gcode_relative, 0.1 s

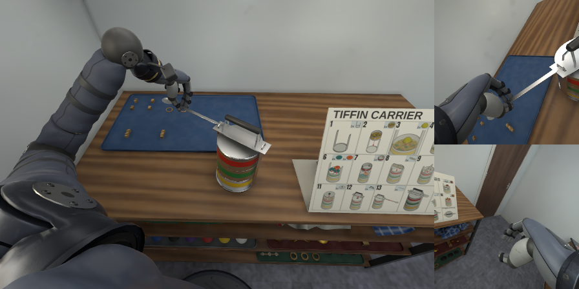R 208 -550 323, 35 -1 -94, 80 -52 30, 26, tips 15 26 124, 24 67 125, 6 67 125, -10 40 66, -21 39 59. L 463 359 200, 2 0 -100, -99 11 -2, 5, tips 15 -37 124, 24 -57 125, 6 -57 125, -10 -43 56, -22 -42 50. Head 30 49. Camera 118 39 542, 57 33 -75, 50 -87 0

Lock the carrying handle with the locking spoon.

T2 G91 G1 X-0.2 Y-0.5 Z-0.2 A0.5 B0.0 C0.0 S0.0
